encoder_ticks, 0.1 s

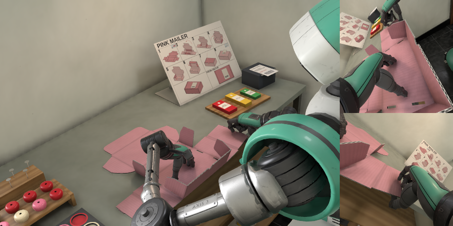R joints -16 22 0 127 8 -42 16, 457 -242 17, 42 3 -91, 90 3 42, 26, tips 16 18 107, 17 75 108, 7 43 75, -10 40 66, -21 39 60. L joints 56 36 -64 91 83 -59 -39, 484 40 16, 1 -3 -100, -17 99 -3, 94, tips 15 8 124, 21 -102 125, 4 -101 126, -12 -102 122, -28 -101 104. Torso joints 282. Base. Camera -194 723 808, 62 -60 -50, -73 -68 -9
1861,2303,2050,3491,2134,1567,2233,26,16,18,107,17,75,108,7,43,75,-10,40,66,-21,39,60,2689,2461,1320,3080,2991,1372,1599,94,15,8,124,21,-102,125,4,-101,126,-12,-102,122,-28,-101,104,282,0,0,2048

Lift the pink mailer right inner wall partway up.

1909,2405,2048,3516,2276,1495,2199,26,16,18,106,16,75,108,7,43,75,-10,40,67,-21,39,60,2692,2445,1305,3057,2978,1362,1606,96,16,6,125,21,-102,125,1,-109,126,-13,-103,122,-28,-102,104,282,0,0,2048
